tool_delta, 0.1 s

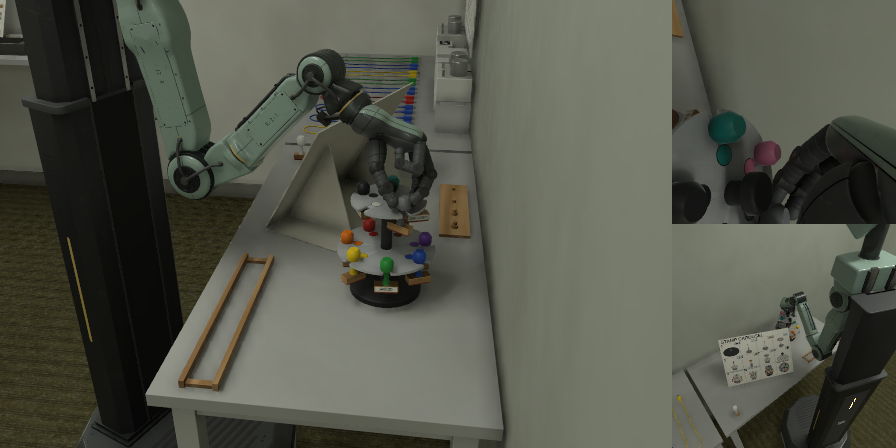R 117 508 1043, 11 82 -56, 98 0 19, 16, tips 20 38 149, 31 74 150, 8 73 149, -13 52 68. Base. Camera 728, 0 47 88, 100 0 0

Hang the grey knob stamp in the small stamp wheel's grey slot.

R502508499489500484485t501508498i499495499m500498499r500501500 B500500500
